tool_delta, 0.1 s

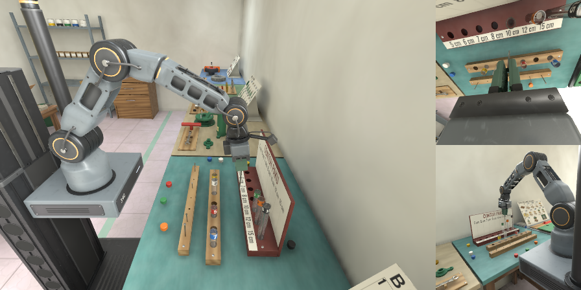R 86 390 547, 17 99 1, 1 1 -100, 8. Base. Camera 1388, 1 50 87, 100 -2 0

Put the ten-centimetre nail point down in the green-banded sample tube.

R545510492500501500499
